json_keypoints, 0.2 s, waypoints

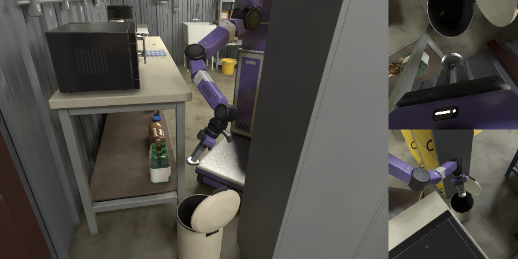R 865 50 663, 23 -42 -88, 85 52 -3, 20. Camera 1643 544 1306, -74 -47 -48, -55 84 2
{"arm": {"points": [837.1, 100.8, 768.4, 847.7, 40.0, 663.6, 881.4, 60.5, 662.6]}}

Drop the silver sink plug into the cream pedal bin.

{"arm": {"points": [838.0, 111.5, 718.2, 860.3, 60.1, 611.6, 877.6, 70.8, 612.0]}}
